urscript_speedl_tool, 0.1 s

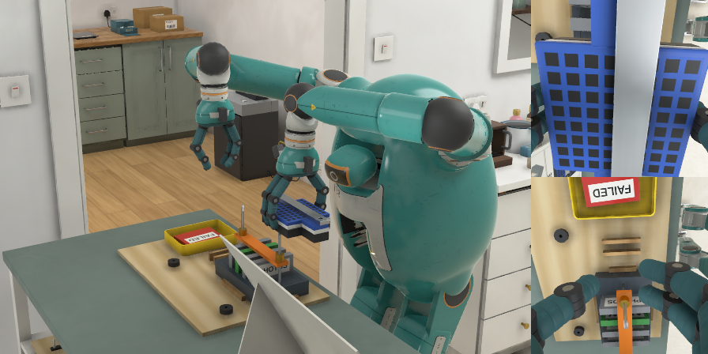R -113 557 1739, 1 100 0, 86 -1 51, 30, tips 0 -24 145, 12 23 146, -12 23 146. L 56 597 1503, -5 100 -2, 87 6 50, 95, tips 0 58 146, 12 -54 147, -12 -54 147. Base. Camera 797, 0 32 95, 100 0 0

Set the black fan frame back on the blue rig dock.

speedl(in_tool([0.000, 0.000, 0.000, 0.00, 0.00, 0.00]), a=5) # right
rq_move(194) # right
set_thumb([0.000, 0.000, 0.000]) # right
set_index([0.000, 0.000, 0.000]) # right
set_middle([0.000, 0.000, 0.000]) # right
speedl(in_tool([0.161, -0.029, 0.005, 0.00, 0.00, 0.00]), a=5) # left
rq_move(92) # left
set_thumb([0.000, 0.000, 0.000]) # left
set_index([0.000, 0.000, 0.000]) # left
set_middle([0.000, 0.000, 0.000]) # left
set_base([0.000, 0.000, 0.00])
